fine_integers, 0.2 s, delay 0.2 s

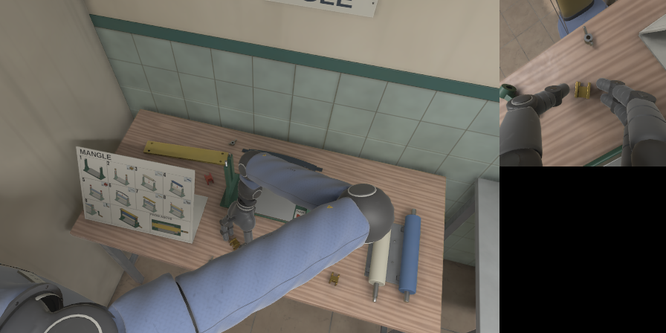R 556 -252 815, -36 10 -93, 53 84 -11, 52, tips 0 -35 177, 15 33 178, -15 45 179. Base. Camera 104 -502 2125, 49 20 -85, 34 -94 -2
55646,-25196,81463,-7859,-26412,113,5177,0,-3514,17659,1517,3322,17834,-1517,4503,17931,0,0,0

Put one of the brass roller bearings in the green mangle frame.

55552,-24864,81171,-9341,-31406,1426,5002,0,-3443,17687,1517,3358,17842,-1517,3664,17932,-1,-4,-5
